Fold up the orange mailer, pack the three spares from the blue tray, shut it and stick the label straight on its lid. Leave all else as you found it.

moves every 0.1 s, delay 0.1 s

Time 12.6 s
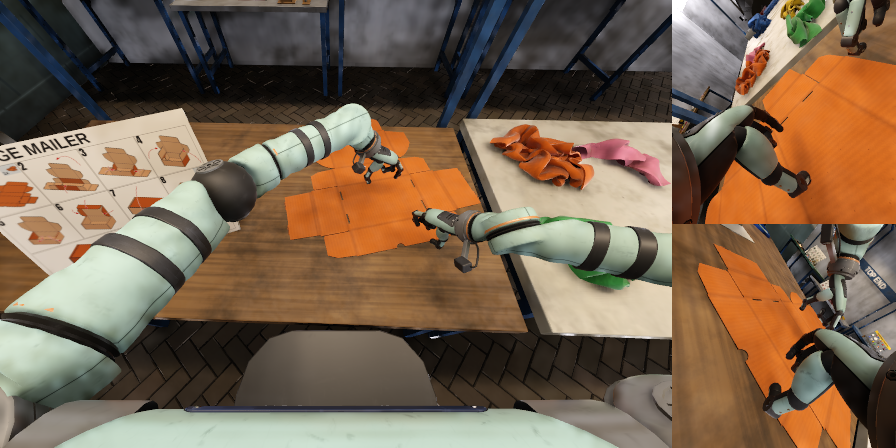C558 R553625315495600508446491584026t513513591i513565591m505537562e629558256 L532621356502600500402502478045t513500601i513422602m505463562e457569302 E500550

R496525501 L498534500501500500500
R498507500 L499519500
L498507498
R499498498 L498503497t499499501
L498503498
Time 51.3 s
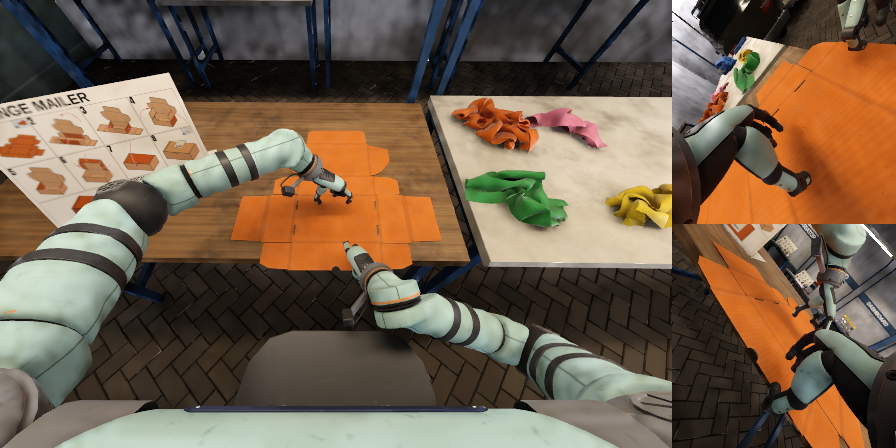C558 R509632297493598520467479592025t514513591i513565592m505537562e589617250 L498628342502600500400502500045t513500602i513421602m505463562e419575299 E500550

R500507500505500502500 L500505499
R500514500511500504500 L501512499
R501515502513500505500 L501517499
R501512505512500505500 L500517499
R500505510509500504500 L500510499
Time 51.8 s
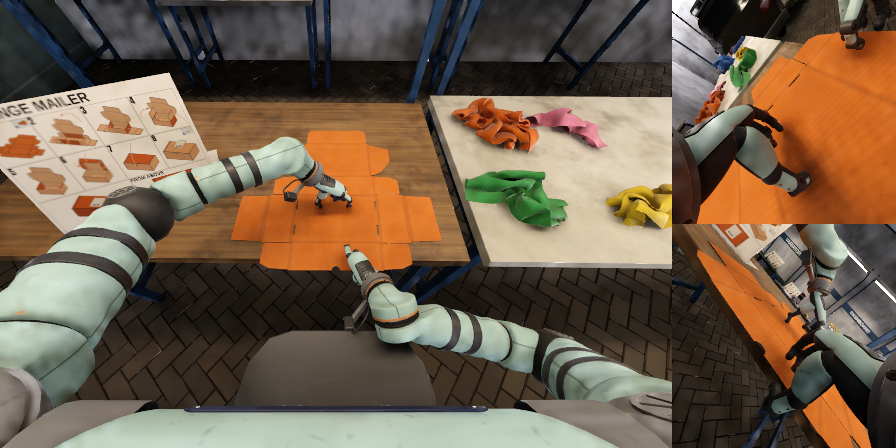C558 R509637299488593534469464588025t514513591i513565592m505537562e594616248 L498634343502600500400502500046t513501601i513421602m505463562e420578298 E500550

R500499514506499502500e504494510 Lt499498500
R500491511504500502500e503495510 L498508500499500499500
R500484505504500502500
R500480502505500501500 Lt499498500i499501500
R500478503505500501500 Lt499497500
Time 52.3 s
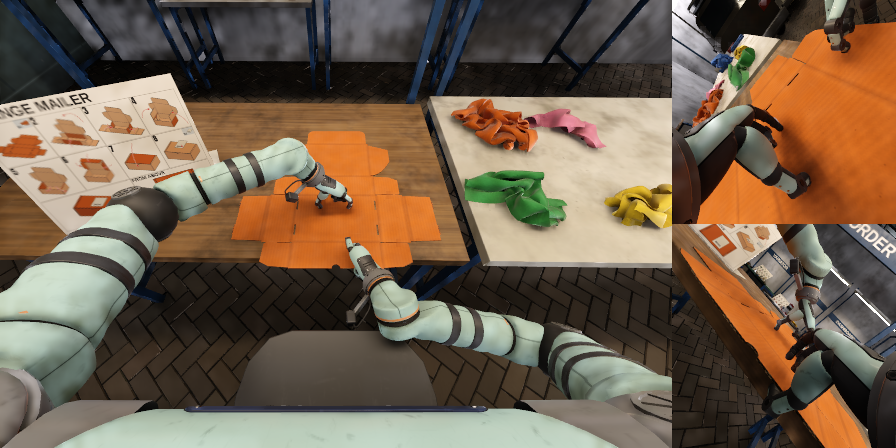C558 R509634305484588544470453583026t514512591i513565592m505537562e596613251 L498634343501600500400501500047t512501601i513420602m505463562e421579299 E500550

R500476507505500502500t499501499 Li499502500
R500476510505500502500t499502499 L499507500t499497501
R500478513503500502500e500495512 Lt500497501
R500481515e499494515 Li500503501
R500485517498500499500t500503498e496495517
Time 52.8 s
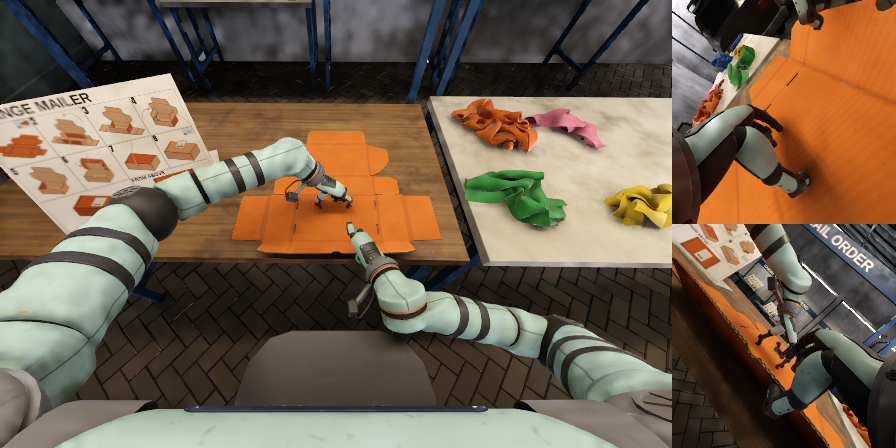C558 R509623310481584551472446579027t513512591i513565592m505537562e596612254 L498634344500600500400500500046t512500601i512421602m505463562e421579299 E500550

R499488519495500497500e493495519
R499491521492500497500t500503498e492494521 Lt498497500
R500493522491500497500t500503498e493492521
R506498526490500496500e499488521
R513503530490500496500e505483521
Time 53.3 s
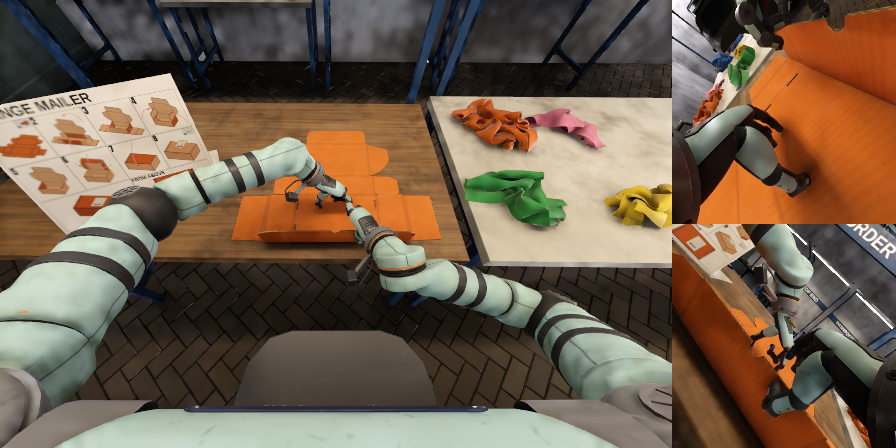C558 R509619320485590541469457585025t514513590i513565592m505537562e594609264 L498634344500600501400500500045t512500601i512421602m505463562e421579299 E500550

R516509529489500496500e508482518 Lt500497499i501502500
R517512524490500497500t497498500i499504499
R518503504499496500500t498492505i500509505 Lt501498499
R521493482507492503500t497484512i500513510 Lt500498500i501503500
R526492471509489504500t497484511
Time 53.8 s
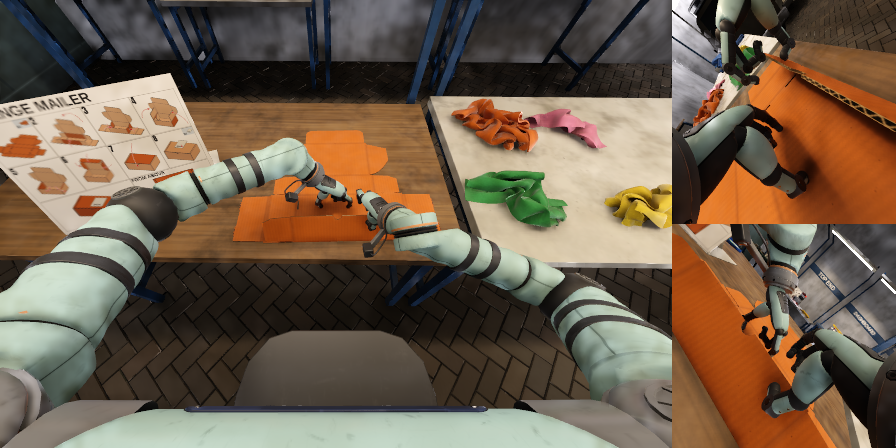C558 R518621328487594531464467587032t514510592i513571595m505537562e600601270 L498634343501600500400501500045t512499600i512420602m505463562e421579298 E500550

R529495469509487504500t495489507 Lt499498501i501503501
R531500470507486504500t494495502
R530504474504485503500t497499501e541459465
R525508482502485502500t502503500e530460478 Lt499497500
R519510491500486501500t504504499e519469488
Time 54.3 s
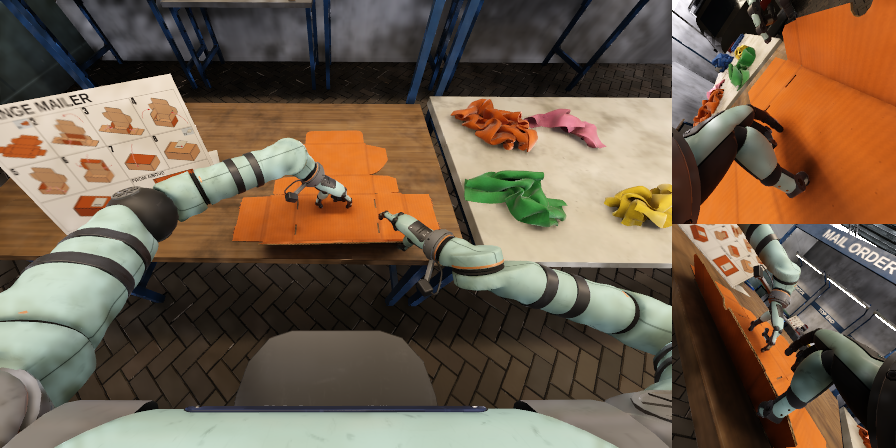C558 R533620313472588538447453571049t509496602i513579602m505537562e622587251 L498634344501600501400501500044t511500601i512422602m505463562e421579299 E500550

R512507496499490500500e510480496
R506503499500495500500e505488499 Lt499497500i502502500
R502501499500498500500e502495500
Lt498497500
hold
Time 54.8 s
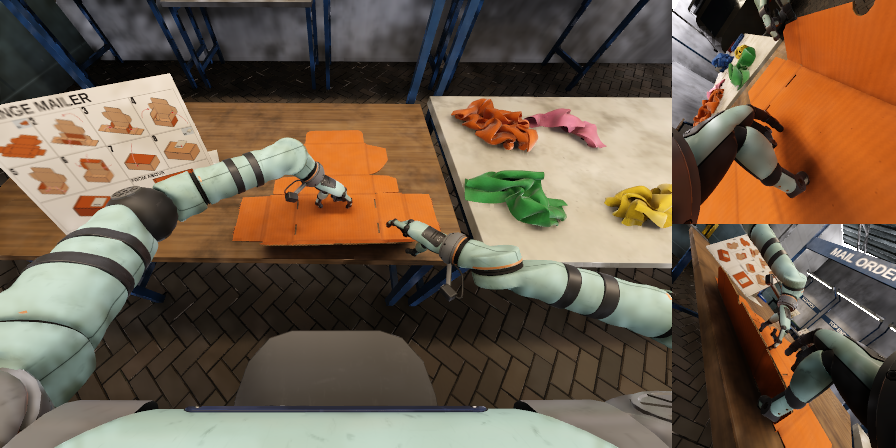C558 R537623311467588534439453563045t513500601i513579602m505537562e628577247 L498634343501600500400501499044t511499601i513422602m505463562e421579299 E500550

hold
Lt498496500
hold
R500500501 Li500501501
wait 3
R503498510500496500500
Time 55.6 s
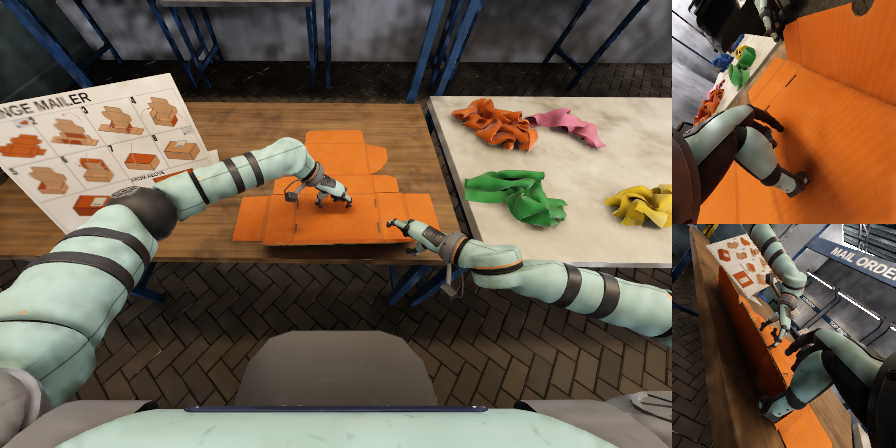C558 R537623312467588534439453564045t513500601i513579602m505537562e628577247 L498634343501600500400501500044t511499601i513422602m505463562e421579299 E500550

R505496520500492500500
R501491526500490500500
R495486529500490500500 Li500501500
R485485530500490500500t499501500
R476486529500489500500
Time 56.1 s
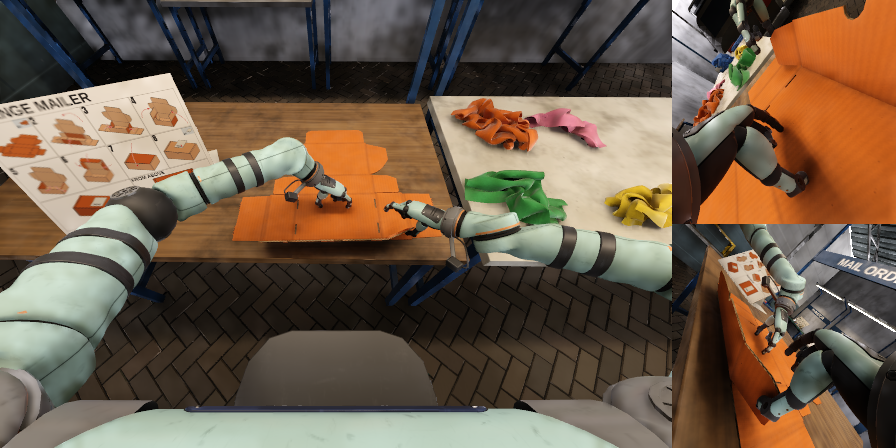C558 R536619323463588529430453553046t513499601i513579602m505537562e627566259 L498634343501600500400501500044t511499601i513422602m505463562e421579299 E500550

R467489521500487500500 Lt500497500
R461492510500487500500
R459496497500487499500t498502500
R461501487500488499500 Lt499497500
R468504479500489500500 Lt498497500
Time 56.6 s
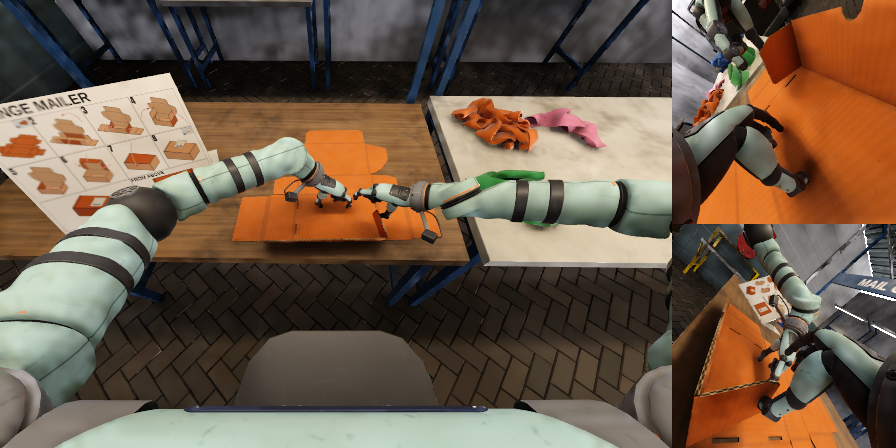C558 R517615328457588519419453535045t511500601i513579602m505537562e615557281 L498634343501600500400501500044t511499601i513422602m505463562e421578299 E500550

R477506475499490500500 Li499500500
R485507476499492500500
R493505482500494500500t502502498i500497497
R507492502t503507492i500491490
R519478521499500499500t503511490i500488490
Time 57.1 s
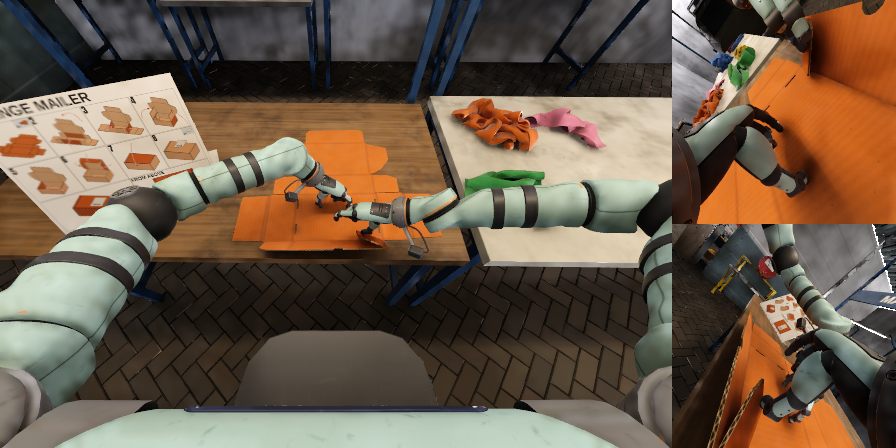C558 R508618318455588512414453523042t511502600i513576600m505537562e609559287 L498634343500600500400500500044t510499601i513422602m505463562e421578299 E500550

R526473521498505495500t502509495i500495498
R529474514497509491500t501509499i501492500m500500499
R530483517496509489500t501516496i503483493m500500497
R531493525495508489500t502522491i504477487
R530501534496506490500t500495498i499507499m500500502 Lt499498500
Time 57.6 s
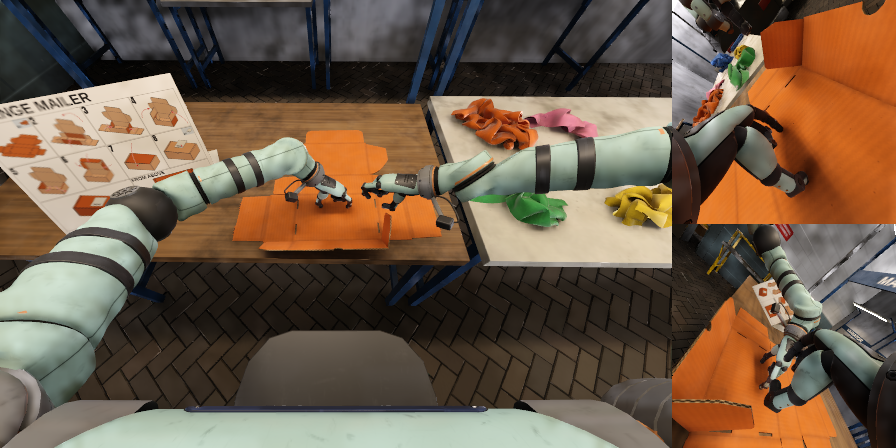C558 R524607329468594513413466535013t514521591i515556590m505537560e610535286 L498634343500600500400500500044t510499601i512422602m505463562e421579299 E500550

R528506541496504491500t499490501i497512505m500500502
R527510543496503492500t499486502i498515505
R526512542497503492500i499505501m500500501
R523515542497503492500t500497500
R520519542497503492500e475518520 Li501500500
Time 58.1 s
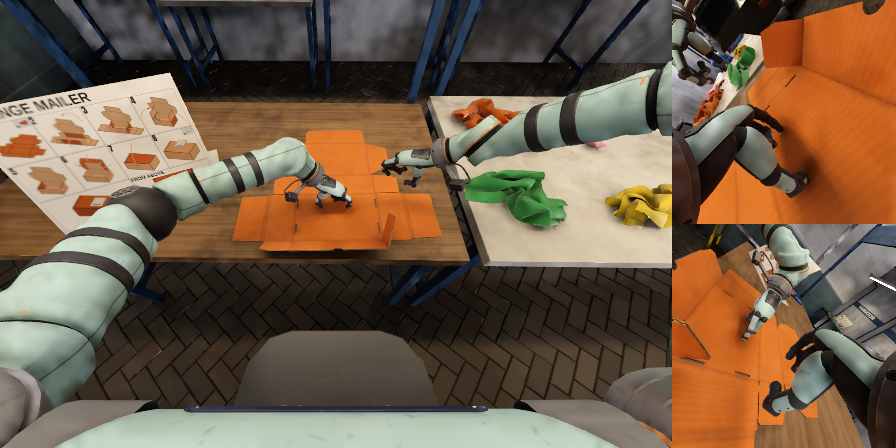C558 R538611347481598508412480542024t514514590i514565591m505537562e597524292 L498634343500600500400500500044t511499601i512422602m505463562e421578299 E500550

R514527539498503493500e481531518
R509535534499503495500e481541518
R504539522499503497500e487543513
R501538510 Li500499501
R500528503
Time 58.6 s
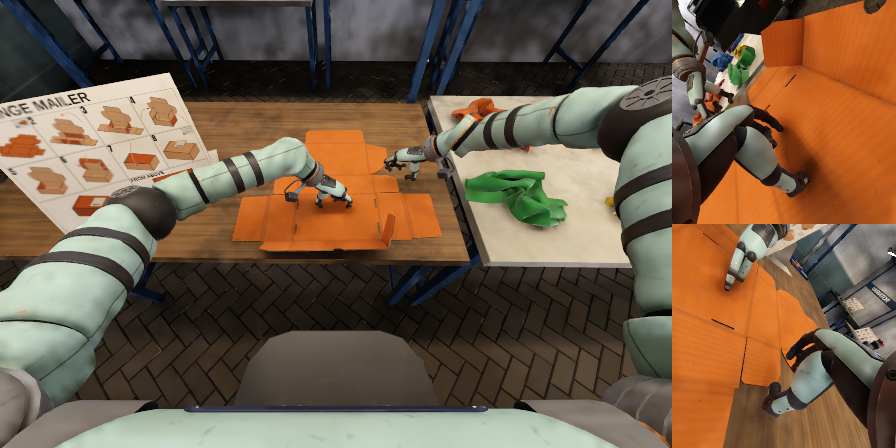C558 R546629366492600503412491547025t513513590i513565591m505537562e586539301 L498634343500600500400500499044t511499601i513422602m505463562e421578298 E500550

R500516501
R499507500
R500503500
hold
Li500499500
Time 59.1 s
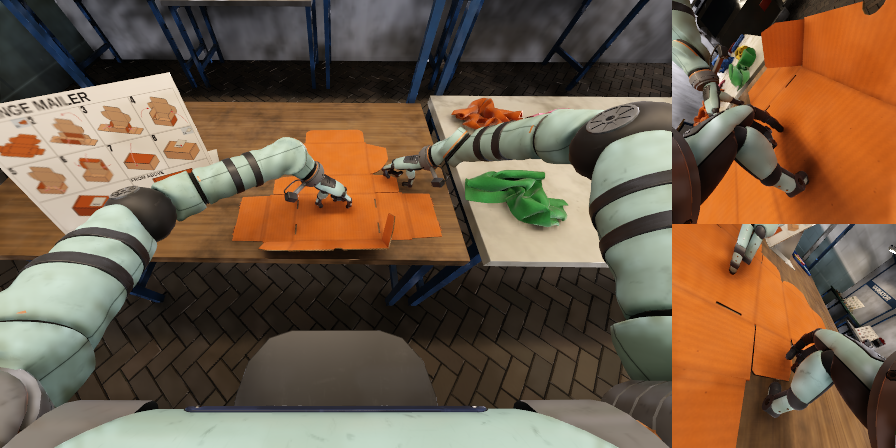C558 R546635367492600504412491548025t513513590i513565591m505537562e585547303 L498634343501600500400501500044t511499601i513422602m505463562e421578298 E500550

hold
R498503500 Lt498499500
R496507501
R494505501
R494502500 Li499499499
R495500499501500501500
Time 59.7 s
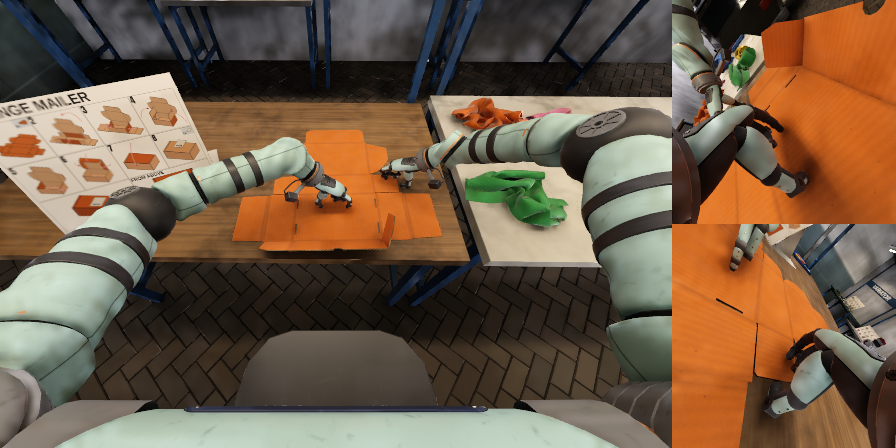C558 R544637367492600504412491548025t513513590i513565591m505537562e584549303 L498634343501600500400501500044t511499601i513422602m505463562e421578298 E500550

R497500499502500504500 Li500499499
R498499499504500508500
R498498499506500511500
R498498499507500513500t501501500 Lt499498500
R499497499507500514500 Li500499501
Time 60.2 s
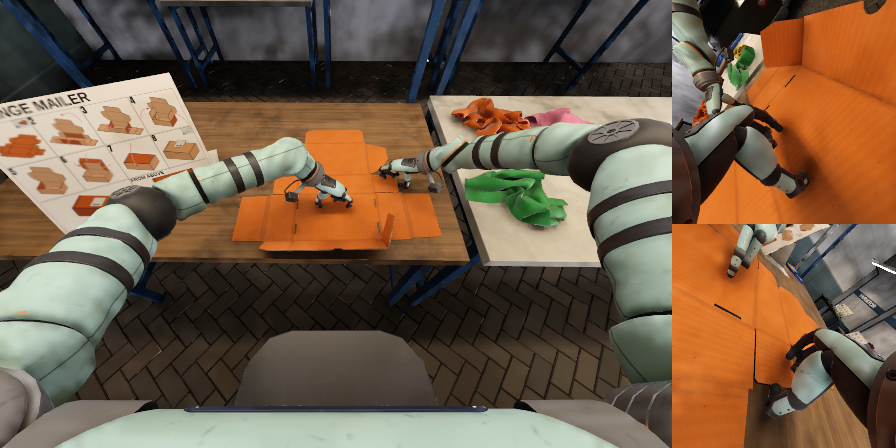C558 R542636367482598510414480547026t512512591i513565591m505537562e589552301 L498634343500600500400500500045t510500601i512421601m505463562e421578299 E500550

R499497499507500514500t502502500
R499496500507500514500 Lt500497500
R498495500507500514500
R498494499507500513500t502503499 Li501499500
R498492499506501512500t503504499
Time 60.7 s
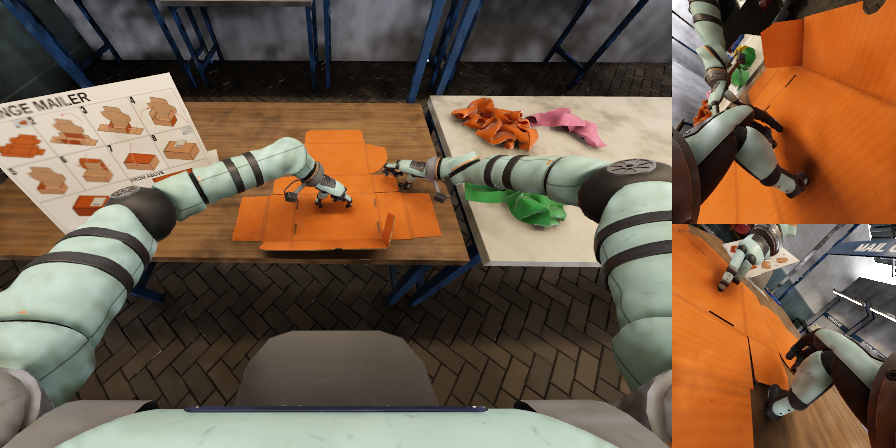C558 R542633367460589522422454542027t512511591i513565591m505537562e597563295 L498634343501600501400501500045t511499601i512421602m505463562e420579299 E500550

R497490500506501512500 Lt499497500
R494487499505500510500t503504499
R492485499504500508500 Lt499496501
R490484499t504504499
R488486499 Li501499501
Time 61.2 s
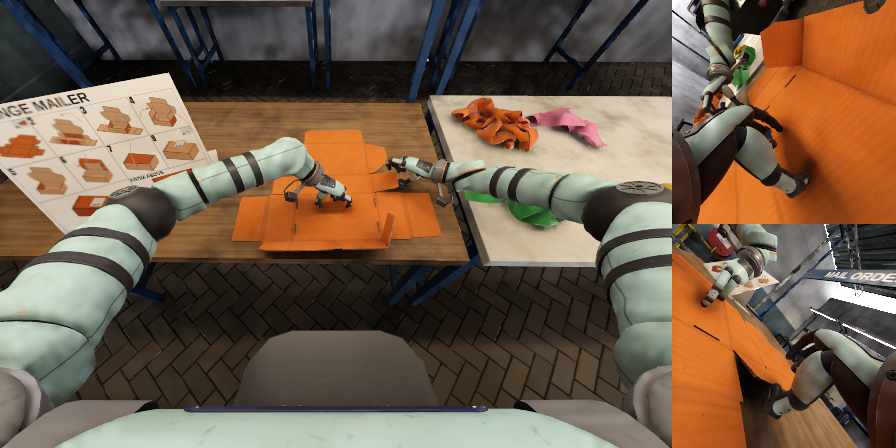C558 R542627367445578530432437537026t512513590i513565591m505537562e601568290 L498634343500600501400500500045t511500601i513421602m505463562e420578298 E500550

R490492500
Lt499496500
hold
R495501500t504499501
R494500500 Li500501500
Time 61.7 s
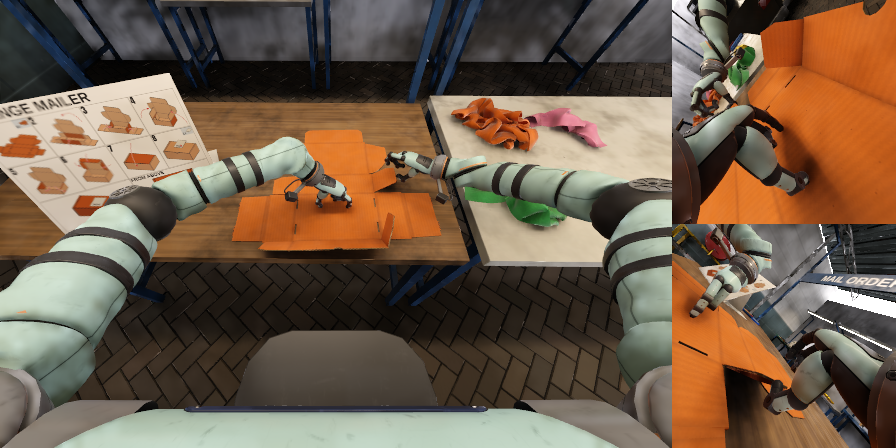C558 R540623367444577531432436537022t513516589i513565591m505537562e602566291 L498634343500600501400500499044t511499602i513421602m505463562e420578299 E500550

R489495500499500499500t504498502
R484490500498500497500 Lt499497499
R480490500497500496500t503497502
R478492500497500495500t503497502 Li500501500
R477496500496500493500t503496502 Lt499497500
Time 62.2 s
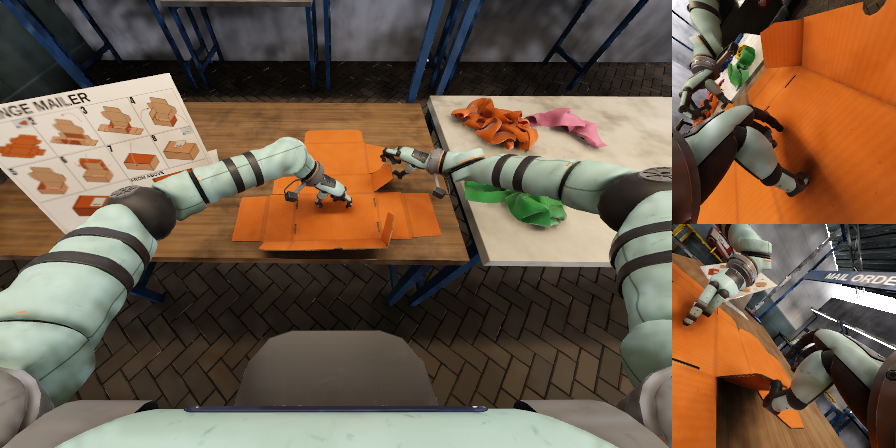C558 R536619367447580529430440538023t514516589i513565591m505537562e602561292 L498634343500600500400500500045t511499601i513421602m505463562e420578299 E500550

R476499500495500492500
R476503500495500492500t502494503 Lt499498500i500502500
R476506500495500491500t501492503
R475507500495500490500t500492502
R474505500494500489500
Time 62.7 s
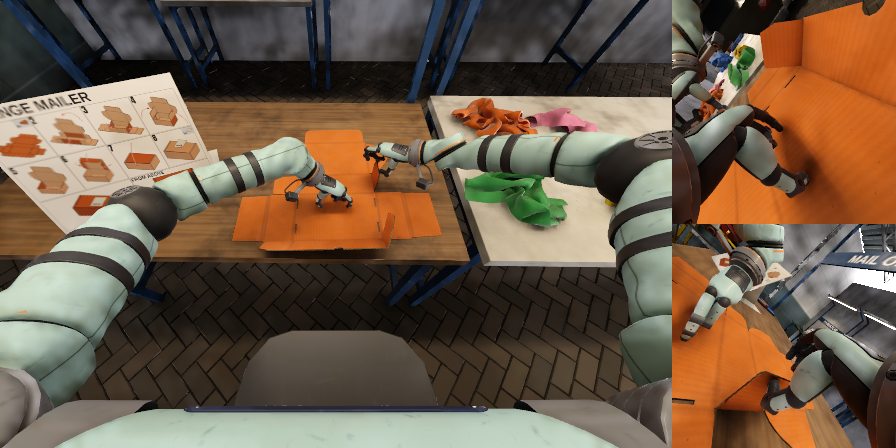C558 R526618367458588522423453542024t516514591i513565591m505537562e595552298 L498634343500600500400500500045t510499601i512421602m505463562e421578299 E500550

R472511499494500488500t499499500
R472517500493500487500t499500499 Li500502500
R475524500493500486500t499501499 Li500503500
R482523500494501487500t500502499
R501499501497501492500t500503499
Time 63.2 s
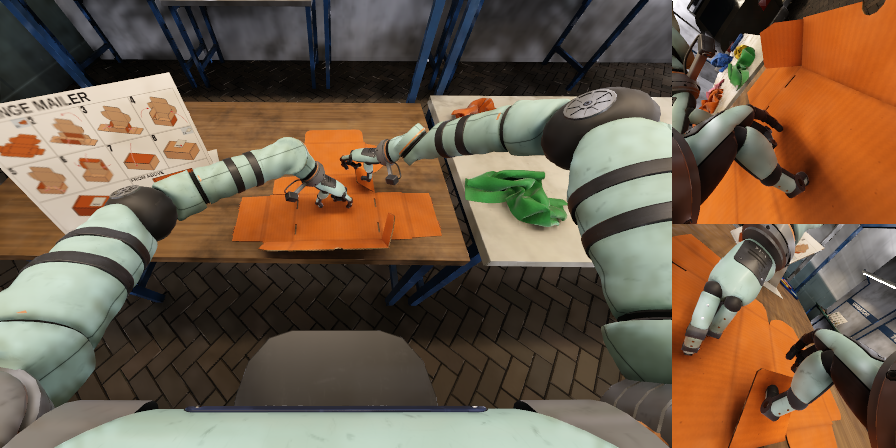C558 R513626366478597511415476546029t514509592i513565591m505537562e573545306 L498634343500600500400500500045t510499601i513421602m505463562e421578299 E500550

R521473501 Li500502501
R532463500t501502499
R536465499t499501500
R542477495499500500500t499501500 Lt499499500
R547489491499501500500
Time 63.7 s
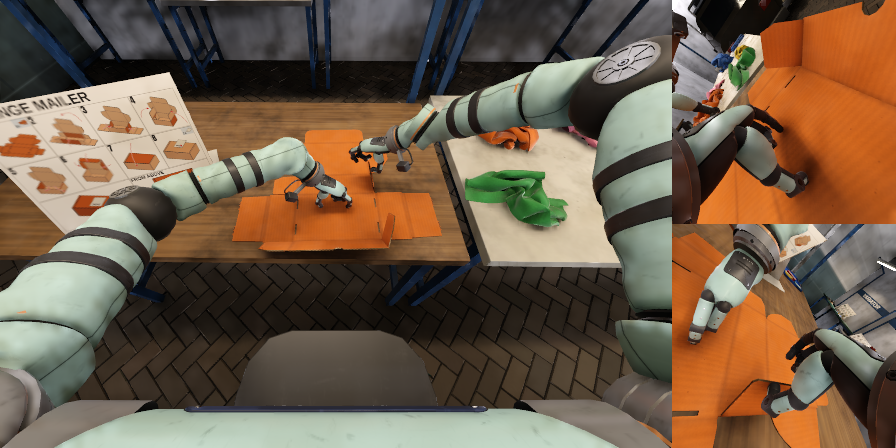C558 R522617366488599508413486548026t514513590i513565591m505537562e575532304 L498634343501600500400501500044t510499601i512422602m505463562e421578298 E500550

R549497489
R549500486499501500500 Li501501500
R547504481
R544507477499501499500 Li501500500
R540511473498501498500
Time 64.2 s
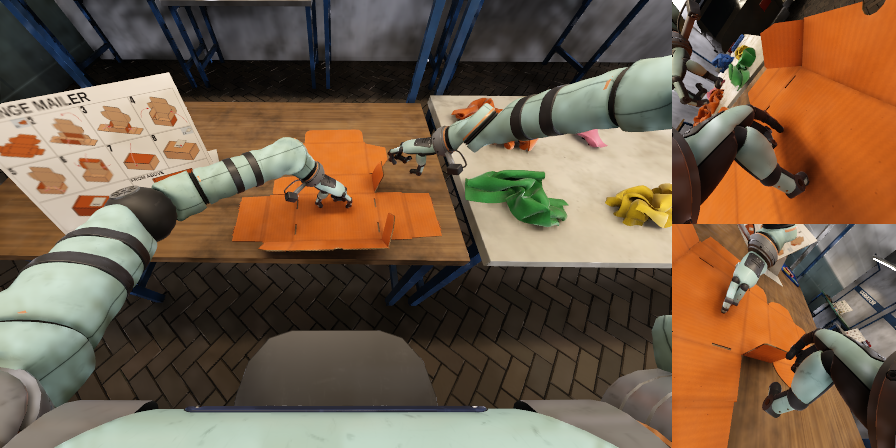C558 R547615359488599507414486549025t513513590i513565591m505537562e594528295 L498634343501600500400501500044t511500601i513423602m505463562e421578298 E500550

R536514469 Lt499498501
R532517467498500498500 Li501499501
R528521468498500498500 Lt499497501
R518528478
R509532490499500499500 Lt499498500
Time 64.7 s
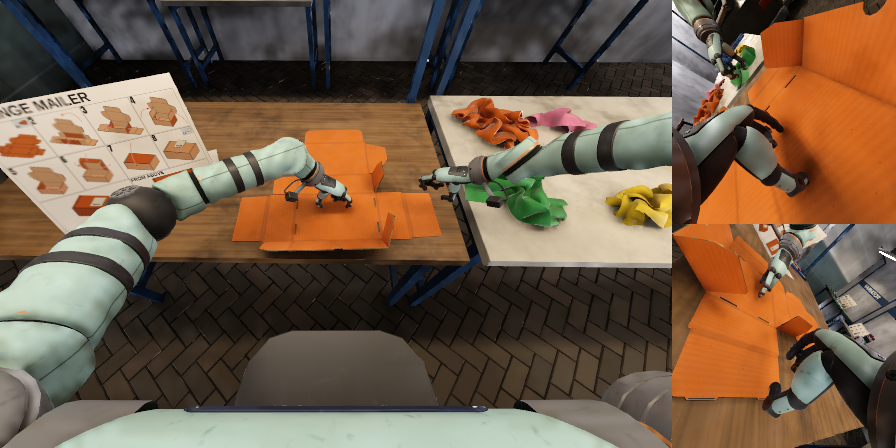C558 R566624343491600505414490551025t513513590i513565591m505537562e609530285 L498634343501600501400501500044t511499602i513422602m505463562e421578299 E500550

R504525496 Li500499500
R501514498
R500505499
Li500498499
hold
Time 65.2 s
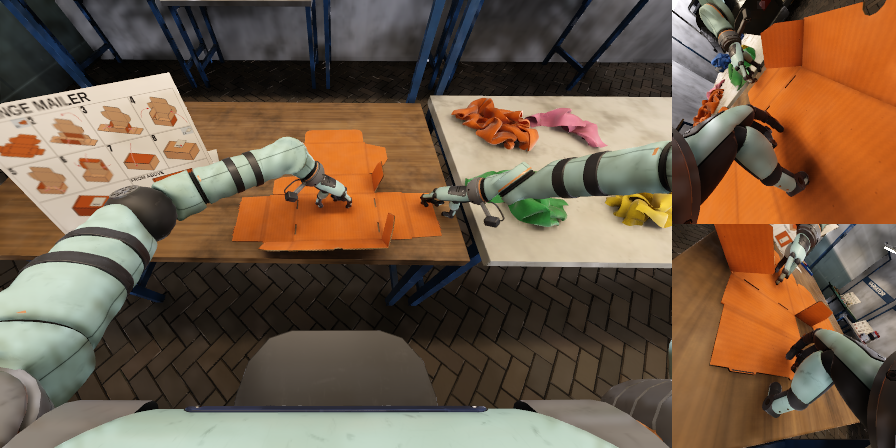C558 R569635339492600504414491551025t513513590i513565591m505537562e611538285 L498634343501600500400501500044t511499602i513422602m505463562e421578299 E500550

Lt499499499
R499500500 Lt499499500
R495504501 Li500501500
R492507501500499500500 Lt499499500
R492504501 Lt500499500
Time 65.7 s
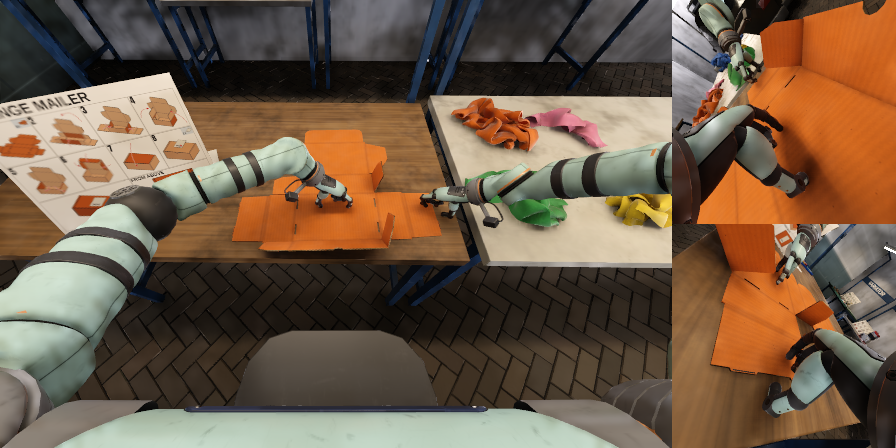C558 R569636340492600504414491551025t513513590i513565591m505537562e611539285 L498634343500600500400500500045t510500601i513421601m505463562e421578299 E500550

R493501500 Lt499499500i500501501
R494500499501500501500 Lt500499500
R496500499502500504500
R497499500504500508500
R498498499506500511500
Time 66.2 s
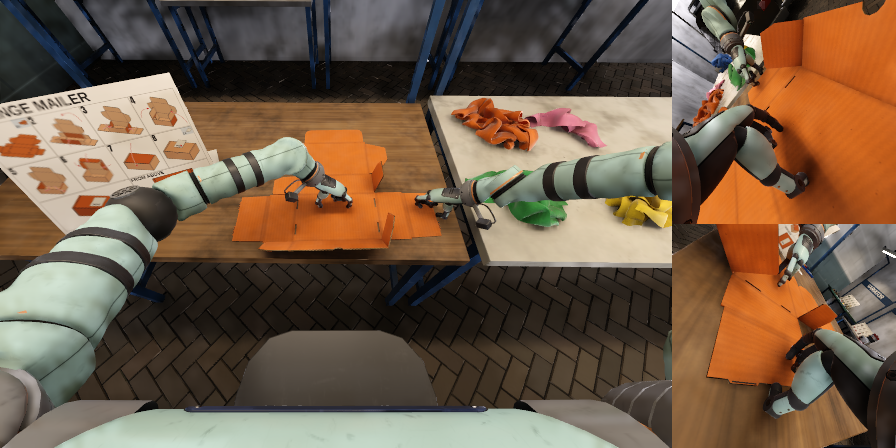C558 R566637340490599506414489550025t512513590i513565591m505537562e611541285 L498634343501600500400501500045t510500601i513421602m505463562e421579299 E500550

R498498499507500513500t502501500 Lt500498501
R498497499508500514500
R499497500508500514500 Lt499497500
R499496500508500514500t503502500 Lt499497500
R498495499507501514500t503502500
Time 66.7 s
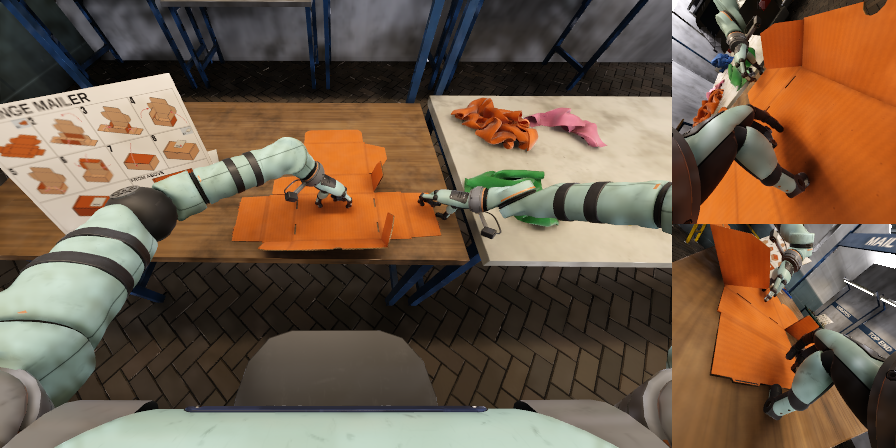C558 R565635340469593518419464546026t512512591i513565591m505537562e619551276 L498634343501600501400501500045t510500601i513422602m505463562e420578299 E500550

R498494500507501513500 Lt500497500
R497491500507500512500t504503499
R496488499507500512500t504504499 Li499500500
R495485499507500512500
R492483499507500513500
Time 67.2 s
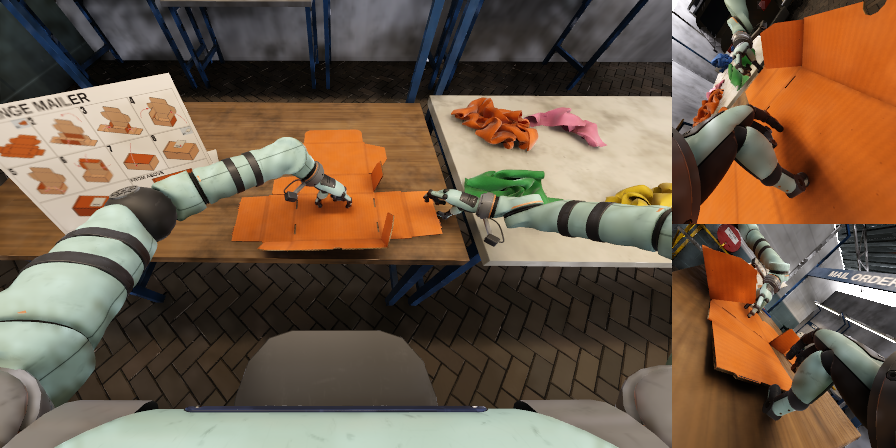C558 R565630340450581529429442541027t512511591i513565591m505537562e622559270 L498634343501600500400501500045t511500601i513422602m505463562e420578299 E500550

R490482499507500514500t504504499
R489483499508500515500t504504499
R486484499508501515500
R485485499508501515500t504502500 Lt501496500
R484487498508500515500
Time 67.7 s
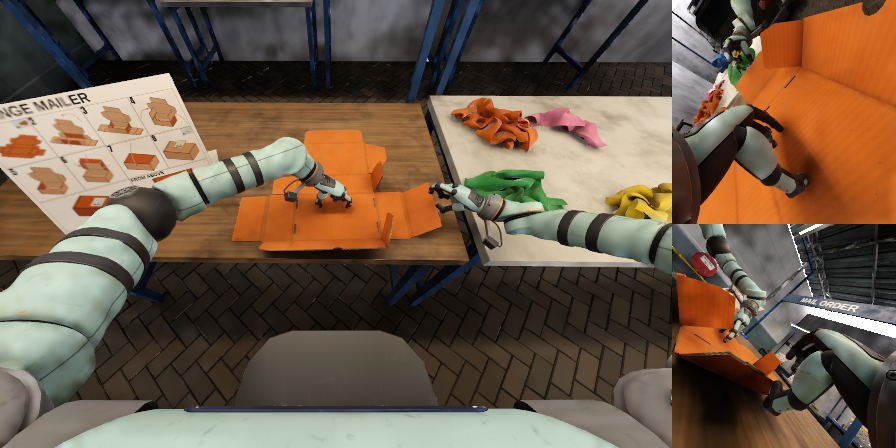C558 R562620339433563539446422531023t513516589i513565591m505537562e623563267 L498634343501600500400501500045t510500601i512421602m505463562e420579299 E500550

R484491499507500513500t504499501
R484500499503500505500t503498501 Li500501500
R485507500498500496500t502496502
R481499502494500490500t500496501
R476487502492500486500t499497501 Li500501500
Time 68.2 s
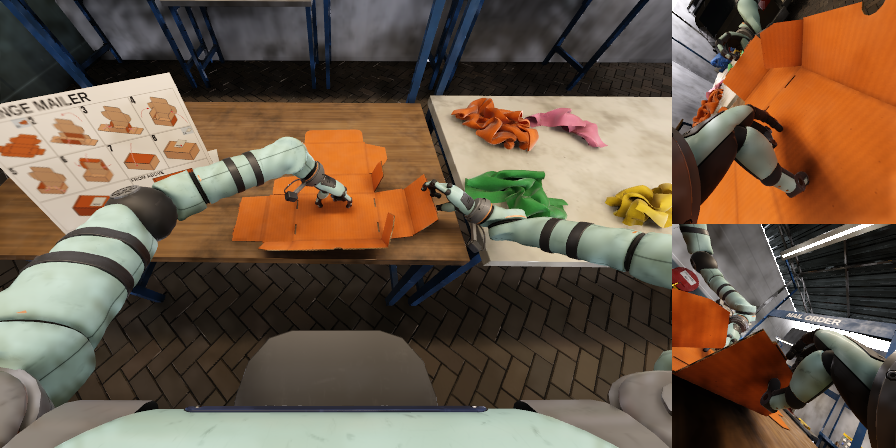C558 R555618339426551543456414525023t516515590i513565591m505537562e622569267 L498634343500600500400500500045t511499601i513421602m505463562e421578299 E500550

R474481501491500484500t498498500
R474480500490500484500
R473482500490500484500t499500500
R472484501491500484500
R471486501491500484500 Li500502500
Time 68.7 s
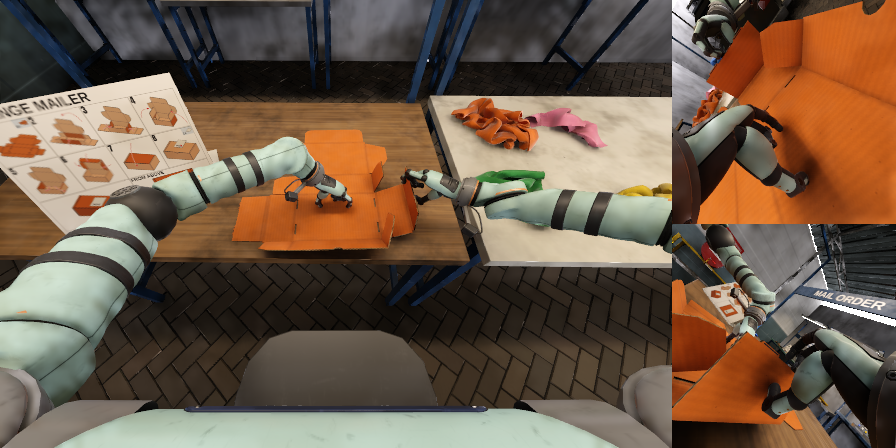C558 R544611339442574534436433537026t513512591i513565591m505537563e622554271 L498634343500600500400500500045t511499601i513421602m505463562e421578299 E500550

R471489501490500484500t500501500
R472493500490500484500 Li500502501
R472496500491500484500
R472498500491500484500
R478498500491500485500
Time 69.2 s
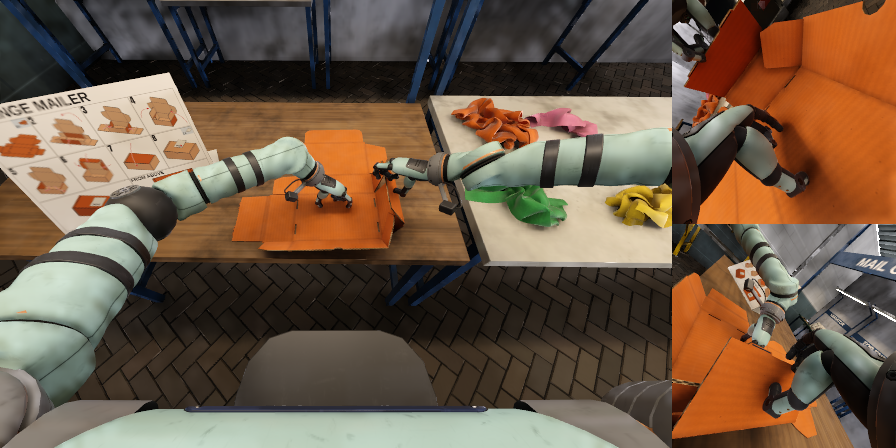C558 R528606339469594517419465547025t513513590i513565591m505537563e610535285 L498634343500600500400500500045t511499601i513421602m505463562e421578299 E500550

R502488501495499490500
R524477501499498495500
R527475498499492498500
R520477497499486499500 Li500503500
R513480496499484498500t501501500e488479494 Lt500498500
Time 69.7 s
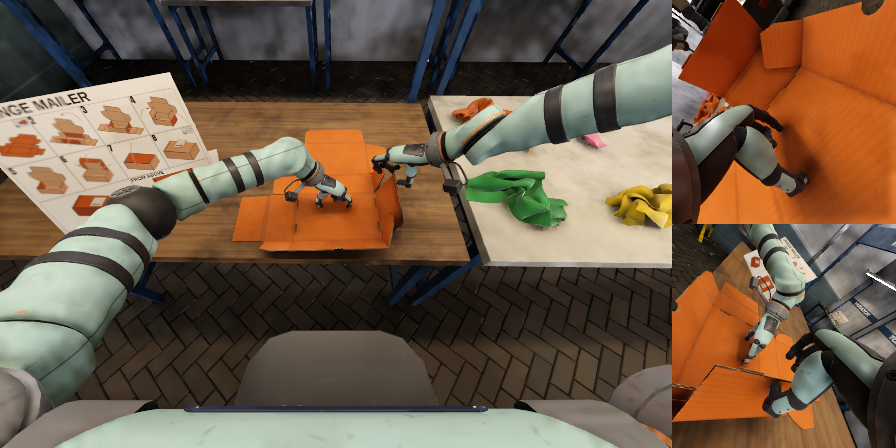C558 R531599338483598509413481545025t513513591i513565591m505537562e595510287 L498634343501600501400501500044t511499601i512421602m505463562e421578299 E500550

R510482495498484497500e497490495
R509484495498484497500t500501500e499494496
R508487495499486498500t499500500e500497498
R506491497499491499500e501499499
R503495498499495499500e501501500
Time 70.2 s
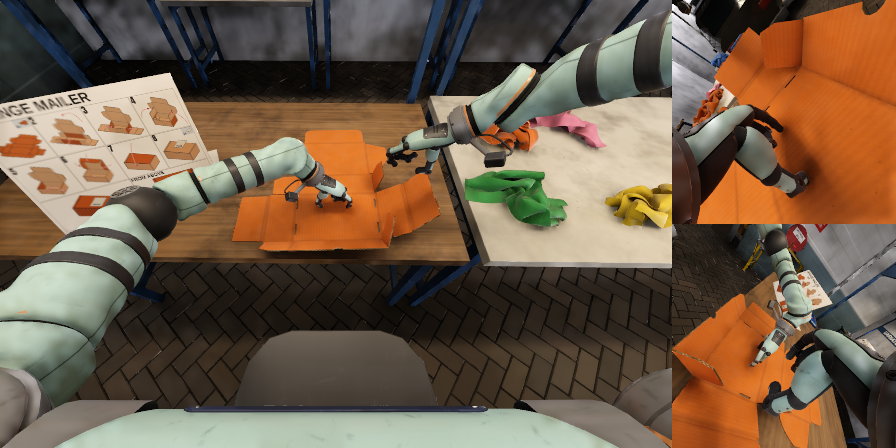C558 R537591336486599504403485521025t514514591i513565591m505537562e593503284 L498634343500600500400500500044t511499601i512421602m505463562e421578299 E500550

R501498499
hold
Lt499497501i501502500
hold
Lt500497500
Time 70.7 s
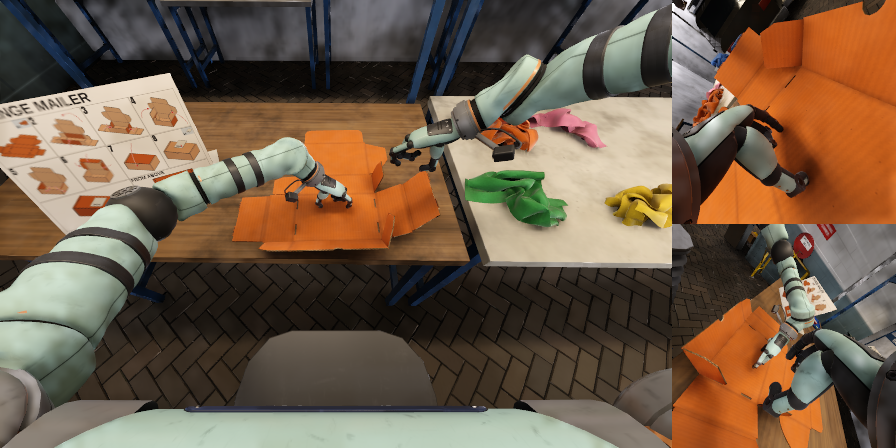C558 R538589335486599502402486515025t513514591i513565591m505537562e593503283 L498634343500600500400500500044t511499601i513422602m505463562e421578299 E500550

Rt501498503i500503504m500500503
Rt501492510i501510511m499504518 Lt500498500
Rt501484513i502518512m498522536 Lt499498500
Rt501480509i503519507m499543537
Rt501485503i504512502m499544523 Lt500498500i499500500
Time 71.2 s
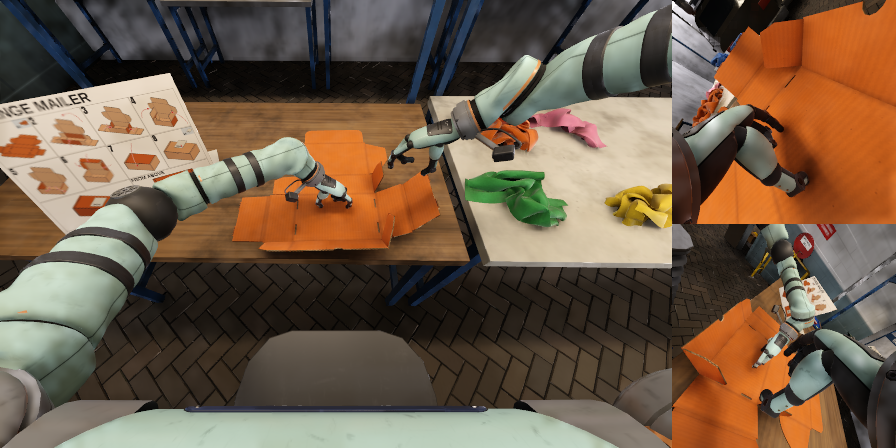C558 R538589335486599502402486515049t514502602i514581604m504547591e593503283 L498634343500600500400500500044t511499601i513423602m505463562e421578299 E500550

Rt499492500m500532507 Lt499498501i499500501
Rt498496499i502501500m500517500
Rm500508500 Lt499499500i499499500
hold
Rt500499500 Li500498500
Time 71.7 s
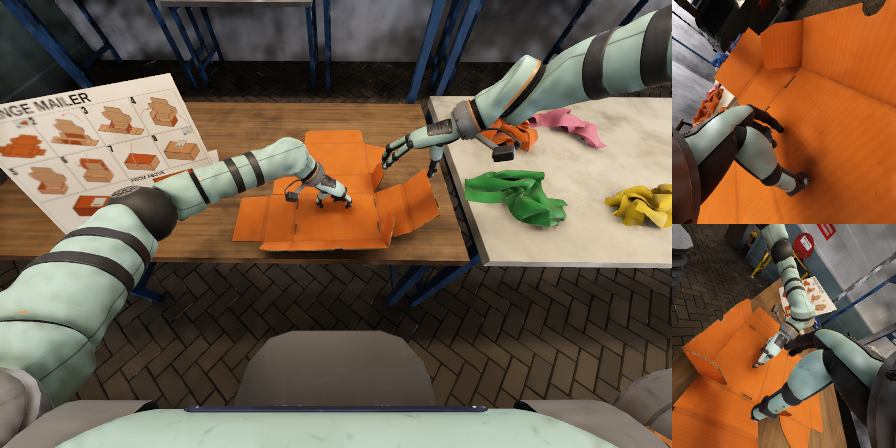C558 R538589335486599502402486515081t513490603i518589604m503589605e593503284 L498634343500600500400500500043t510499602i513423602m505463562e421578299 E500550

hold
Li500498500
Li500497500
Rt500510501i500491501m500494500 L497496499500499498500
Rt500511501m500489500 L493474498500497496500
Rt500508501i500492501 L488454496500494493500t502501500i500499500
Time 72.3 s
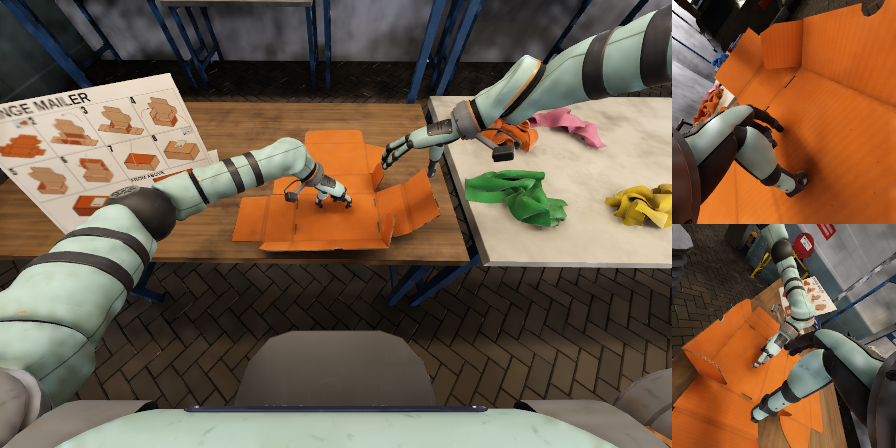C558 R538589335486599502402486515081t513491604i518587605m503589605e593503283 L498633343501600500400501499044t510498601i513421602m505463562e420578298 E500550

Rt500503500m500495500 L482447493500491491500t503501500i500501500
Rt500504500i500497500m500501500 L477450489501489489500
Rt500501500i500499500m500499500 L471458485501487489500t502501500
R489502502501498499500e494506509 L466471481501485490500
R470508508503496497500i500501500e486513519 L462483476502484491500
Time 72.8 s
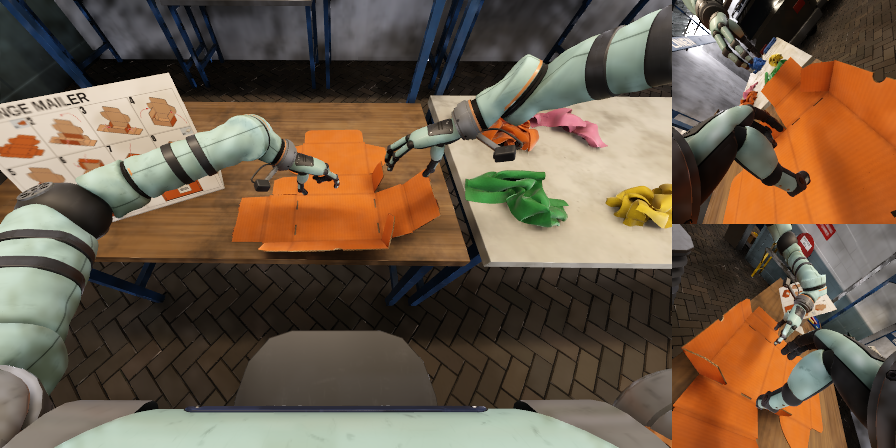C558 R538589334486599502402486515065t513501604i518578605m503580605e593503282 L488609339517599504403517482045t512499601i513421602m505463562e399569291 E500550

R456513511505495496500e479518525 L461490470502484491500
R451513512506495496500e472518526 L461494464502484492500
R452513511507495496500e464514524 L467497457502486493500
R454516509507495497500 L476500451502489494500
R461523506505495497500 L485504448502492496500
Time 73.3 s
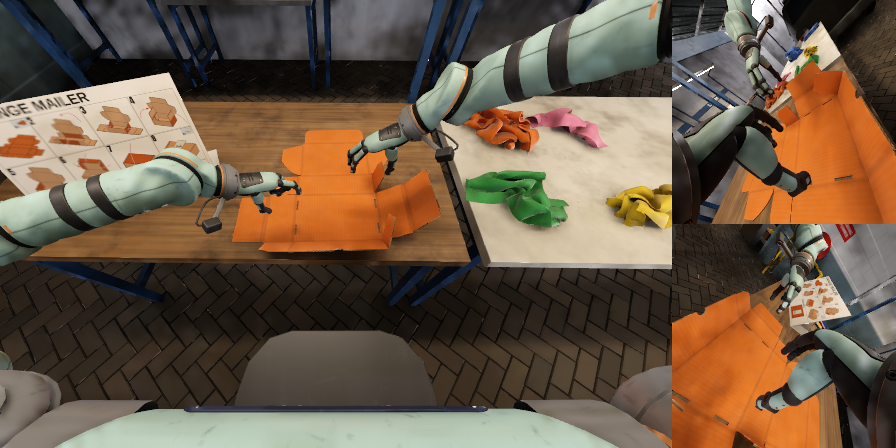C558 R517595340493599509400493505066t513500604i518578605m504579605e581509293 L468604322528595516416533456045t513500601i513421602m505463562e375564266 E500550

R471532503503497498500 L493508449501494497500
R479540501502498498500 L497517457501494497500e493530455
R485545499501498498500 L498534474503492496500e504554453
R489548498501498499500 L498543496504489495500
R493549499 L499540519504486495500
